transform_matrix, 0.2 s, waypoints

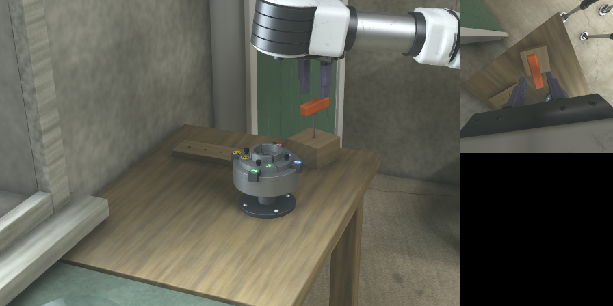R 499 -298 159, 0 1 -100, -71 70 0, 40. Base. Camera 695 1112 687, -1 -90 -43, -100 3 -3
matrix: -0.704 -0.710 0.004 0.499 -0.710 0.704 0.006 -0.298 -0.007 0.002 -1.000 0.159; gripper: 0.040
base: 0.000 0.000 0.000

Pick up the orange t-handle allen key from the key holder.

matrix: -0.708 -0.706 0.008 0.498 -0.706 0.708 0.004 -0.299 -0.008 -0.003 -1.000 0.112
